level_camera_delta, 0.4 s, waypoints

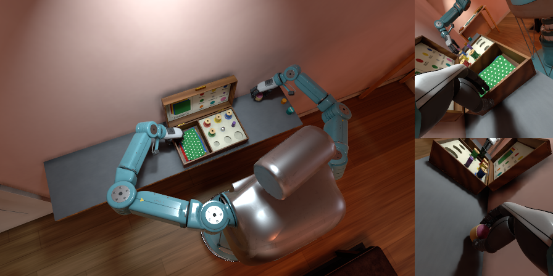R 384 1080 709, 0 100 7, -100 0 -9, 35, tips 15 22 124, 21 72 125, 4 73 125. L -59 1070 419, 0 100 0, -91 0 -42, 23, tips 15 -28 124, 21 -66 126, 4 -66 126. Base. Camera 1136, 8 92 38, 100 -9 0

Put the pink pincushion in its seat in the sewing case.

R477450416500512500485t501511498i500492498m500496499 L500500500500500500499t500501500i500500500m500500500
